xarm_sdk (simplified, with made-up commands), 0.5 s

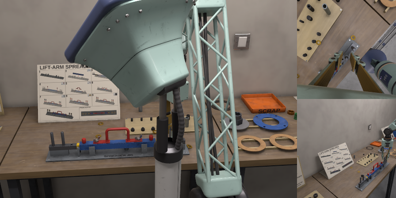R 582 -239 95, 0 -1 -100, -100 -4 1, 33. Base. Camera -490 549 869, 77 -48 -42, -53 -85 0
arm.set_servo_cartesian([581.8, -238.8, 95.0, 179.7, -0.4, -87.4])
arm.set_gripper_position(161)
base.move(0.0, 0.0, 0.0)

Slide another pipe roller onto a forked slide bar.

arm.set_servo_cartesian([588.4, -248.9, 145.7, 179.6, -0.6, -87.4])
arm.set_gripper_position(181)
base.move(0.0, 0.1, 0.0)
